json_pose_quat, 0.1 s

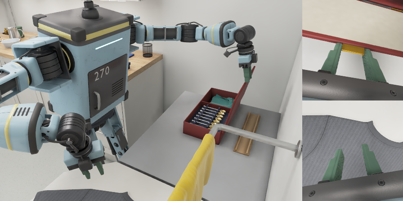R 305 -367 172, 1 21 -98, 71 69 15, 34. L 620 375 278, 25 0 -97, 0 100 0, 40. Base. Camera 748 -717 750, -46 73 -50, 86 52 -2
{"right": {"position": [0.305, -0.367, 0.172], "rotation": [0.034, -0.382, -0.918, -0.097], "gripper": 0.034}, "left": {"position": [0.620, 0.375, 0.278], "rotation": [0.127, 0.002, 0.992, 0.000], "gripper": 0.040}, "base": [0.000, 0.000, 0.000]}

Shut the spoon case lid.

{"left": {"position": [0.619, 0.375, 0.277], "gripper": 0.000}}
